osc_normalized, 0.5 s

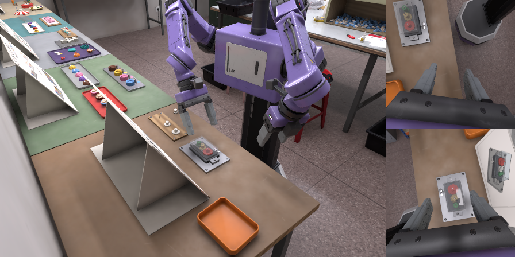R 535 128 104, 10 51 -86, 98 -20 0, 80. L 474 338 128, -12 -33 -94, -87 50 -6, 57. Base. Camera 1062 605 601, -58 -57 -58, -69 72 -2

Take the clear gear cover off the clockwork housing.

[0.022, 0.021, -0.025, -0.050, 0.010, 0.022, -0.69, 0.178, -0.191, -0.129, -0.104, 0.131, 0.424, -0.11, 0.000, 0.000, 0.000]
